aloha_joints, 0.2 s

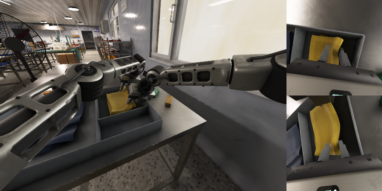R joints 109 4 -110 77 -70 39 41, 519 142 54, 28 56 -78, 53 -77 -36, 30. L joints 100 2 -113 25 -96 93 51, 648 231 53, 13 49 -86, 53 -77 -36, 30. Torso joints 228. Base. Head 10 30. Camera 129 16 326, 85 15 -50, 17 -98 0
[1.742, 0.034, -1.969, 0.433, -1.678, 1.620, 0.885, 0.28, 1.906, 0.077, -1.922, 1.352, -1.225, 0.677, 0.708, 0.27, 0.228, 0.000, 0.000, 0.000, 0.175, 0.525]

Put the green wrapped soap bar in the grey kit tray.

[1.762, 0.058, -1.966, 0.499, -1.680, 1.615, 0.915, 0.28, 1.921, 0.086, -1.923, 1.369, -1.226, 0.682, 0.721, 0.27, 0.228, 0.000, 0.000, 0.000, 0.176, 0.524]
